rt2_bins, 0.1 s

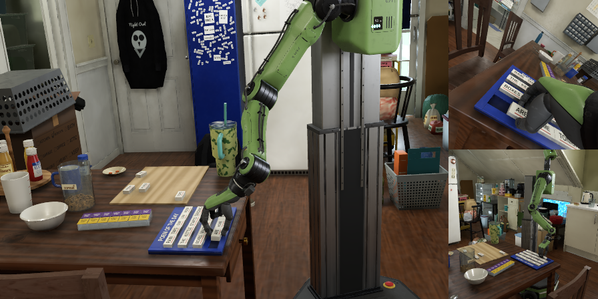R 229 -587 31, -1 -8 -100, -42 -91 8, 22, tips 15 28 124, 24 65 126, 6 65 126, -10 43 56. Base. Camera 1487 -828 653, -94 21 -28, 24 97 -7

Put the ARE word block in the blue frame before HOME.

0 128 128 128 128 128 128 192 128 126 128 128 130 128 128 130 128 128 128 128 128 128 128
